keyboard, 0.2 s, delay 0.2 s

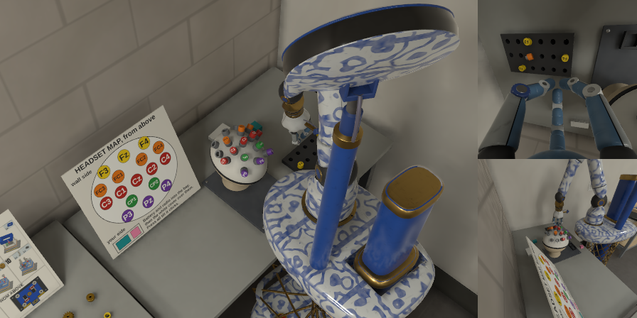R 190 1418 1198, 18 98 12, -94 20 -26, 8, tips 0 -13 147, 11 6 147, -10 6 147. Base. Camera 2331, -1 79 61, 100 1 0

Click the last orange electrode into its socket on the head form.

> d6 f5 w5 e1 j1 z18 thumb 0 -9 0 index 8 4 0 middle -8 4 0
